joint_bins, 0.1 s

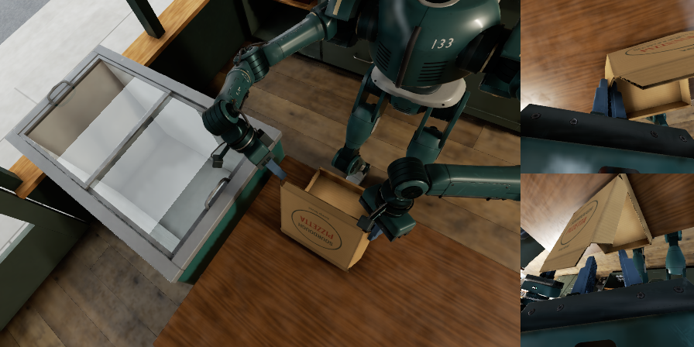R joints 86 30 -57 67 -78 102 60, 551 -133 1106, -8 50 -86, -34 -83 -45, 36. L joints 97 33 -84 91 -99 87 29, 559 131 1052, 33 -5 -94, -46 -88 -12, 2. Torso joints 388. Base. Camera 772 148 1800, -24 -40 -88, -57 80 -20

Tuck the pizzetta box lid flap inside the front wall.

122 132 135 127 139 121 150 83 128 128 128 128 128 128 128 0 128 128 128 128
